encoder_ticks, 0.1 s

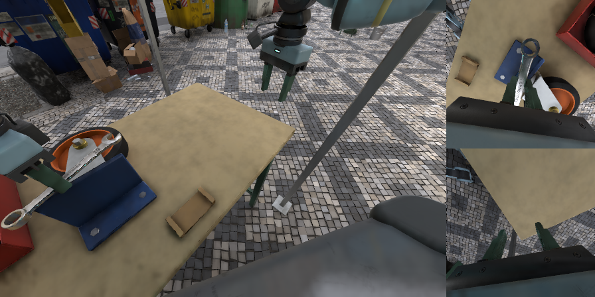R joints -21 141 57 85 118 -85 110, 571 -280 196, 0 0 -100, 96 27 0, 60. L joints 145 53 -96 119 -72 94 28, 435 233 167, -1 -1 -100, 62 79 -1, 18. Torso joints 330. Base. Camera 213 -22 427, 63 -19 -76, -29 -96 0
1809,3653,2698,3011,3396,1075,3305,60,3693,2654,957,3400,1230,3118,2362,18,330,0,0,2048

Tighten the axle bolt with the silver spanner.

1809,3653,2698,3011,3396,1075,3305,60,3711,2726,921,3375,1208,3132,2336,0,329,0,0,2048
